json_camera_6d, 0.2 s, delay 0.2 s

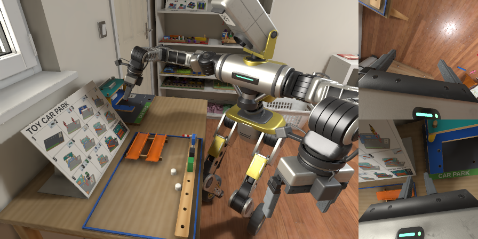R -250 -114 1010, -38 79 49, 6 -50 86, 29. L 238 180 432, -2 86 52, 99 -4 11, 110. Base. Camera 613, 2 -86 -51
{"right": {"position": [-0.250, -0.114, 1.010], "rotation": [-0.923, -0.355, -0.145, 0.058, -0.503, 0.862], "gripper": 0.029}, "left": {"position": [0.238, 0.180, 0.432], "rotation": [-0.114, -0.514, 0.850, 0.993, -0.041, 0.108], "gripper": 0.110}, "base": [0.000, 0.000, 0.000]}

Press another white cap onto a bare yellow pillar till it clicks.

{"right": {"position": [-0.167, -0.039, 0.952], "rotation": [-0.941, -0.219, -0.259, -0.117, -0.506, 0.854], "gripper": 0.035}, "left": {"position": [0.238, 0.180, 0.432], "rotation": [-0.114, -0.515, 0.850, 0.993, -0.041, 0.108], "gripper": 0.110}, "base": [0.000, 0.000, 0.000]}
